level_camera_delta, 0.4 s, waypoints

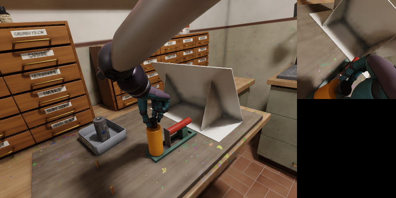R -14 244 408, -1 100 0, 60 0 80, 22, tips 15 27 124, 24 64 126, 6 64 125, -10 43 56, -22 42 51. Base. Camera 1266, -4 38 92, 99 11 0

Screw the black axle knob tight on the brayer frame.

R498500498499623499485t502518495i499491497m500493497r500500500l501500501
